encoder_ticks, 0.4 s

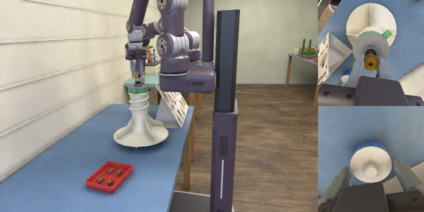R joints 22 55 33 81 -1 10 0, 411 -332 78, 1 -1 -100, -36 -93 0, 94. L joints -35 -1 23 125 0 32 162, 277 38 357, 0 0 -100, 80 60 0, 29. Torso joints 776. Base. Camera -159 1135 548, 28 -92 -29, -96 -28 -4
2300,2673,2426,2968,2037,2164,2048,94,1651,2041,2310,3474,2044,2417,3894,29,776,0,0,2048

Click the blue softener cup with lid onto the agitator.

2299,2694,2427,2952,2037,2158,2049,94,1651,2043,2313,3475,2044,2411,3893,0,776,0,0,2048
